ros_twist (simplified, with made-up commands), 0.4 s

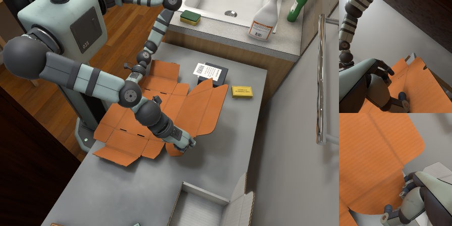R 618 -242 132, -7 -1 -100, 98 17 -8, 30, tips 13 11 90, 13 72 92, 6 36 61, -8 34 55. L 310 -79 27, 8 -65 -75, -10 75 -66, 29, tips 12 -11 90, 13 -67 92, 5 -37 63, -8 -34 56. Base. Camera 709 -512 773, -22 49 -84, 91 41 0

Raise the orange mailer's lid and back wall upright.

right_twist: {linear: {x: -0.110, y: -0.017, z: 0.094}, angular: {x: 0.07, y: -0.19, z: 0.68}}
right_gripper: {position: 0.016}
right_thumb: {thumb_x: 0.000, thumb_y: 0.000, thumb_z: 0.000}
right_index: {index_x: -0.001, index_y: -0.009, index_z: -0.004}
right_middle: {middle_x: 0.000, middle_y: 0.000, middle_z: 0.000}
right_ring: {ring_x: 0.000, ring_y: 0.000, ring_z: 0.000}
left_twist: {linear: {x: 0.000, y: 0.000, z: 0.000}, angular: {x: 0.00, y: 0.00, z: 0.00}}
left_gripper: {position: 0.029}
left_thumb: {thumb_x: 0.003, thumb_y: 0.000, thumb_z: 0.000}
left_index: {index_x: 0.000, index_y: 0.000, index_z: 0.000}
left_middle: {middle_x: 0.000, middle_y: 0.000, middle_z: 0.000}
left_ring: {ring_x: 0.000, ring_y: 0.000, ring_z: 0.000}
cmd_vel: {linear: {x: 0.000, y: 0.000}, angular: {z: 0.000}}
